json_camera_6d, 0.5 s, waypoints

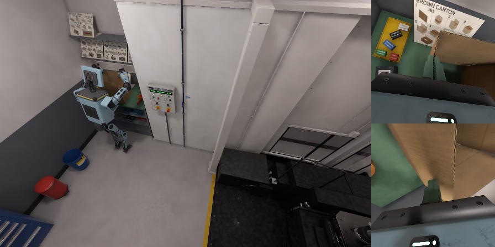R -1037 -748 2426, -34 23 91, -88 -43 -22, 0. L -1360 -845 2459, 11 7 99, 98 15 -12, 3. Base. Camera 2589, 0 -66 -75
{"right": {"position": [-1.037, -0.748, 2.426], "rotation": [-0.345, 0.873, -0.345, -0.876, -0.432, -0.216], "gripper": 0.000}, "left": {"position": [-1.360, -0.845, 2.459], "rotation": [0.153, -0.987, 0.056, 0.982, 0.146, -0.117], "gripper": 0.003}, "base": [0.000, 0.000, 0.000]}

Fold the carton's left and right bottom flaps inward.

{"right": {"position": [-1.080, -0.717, 2.474], "rotation": [-0.328, 0.879, -0.345, -0.892, -0.408, -0.192], "gripper": 0.000}, "left": {"position": [-1.360, -0.845, 2.459], "rotation": [0.146, -0.988, 0.057, 0.983, 0.138, -0.117], "gripper": 0.000}, "base": [0.000, 0.000, 0.000]}
